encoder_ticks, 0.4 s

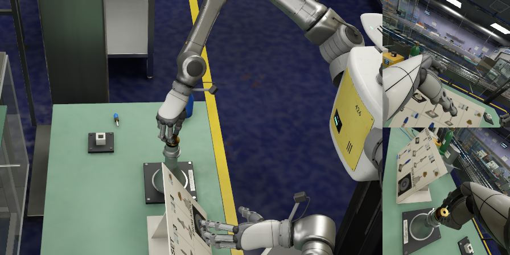R joints 113 59 -142 109 -20 0 131, 604 -154 233, 0 1 -100, 69 73 0, 17, tips 15 31 134, 26 65 135, 7 64 135, -11 47 60. L joints 7 47 23 130 -119 63 -108, 536 277 395, 46 -77 -44, -88 -46 -12, 104, tips 9 10 133, 25 -112 135, 6 -113 135, -11 -113 131. Torso joints 788. Base. Camera 817 1113 1595, -15 -68 -72, -99 14 7
3329,2722,436,3290,1821,2053,3542,17,15,31,134,26,65,135,7,64,135,-11,47,60,2124,2587,2306,3532,699,2766,822,104,9,10,133,25,-112,135,6,-113,135,-11,-113,131,788,0,0,2048

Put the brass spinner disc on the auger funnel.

3325,2724,443,3283,1813,2072,3527,20,15,30,134,26,66,135,7,66,135,-11,47,60,2124,2587,2306,3532,699,2766,823,104,9,10,133,25,-112,135,6,-113,135,-11,-113,131,788,0,0,2048
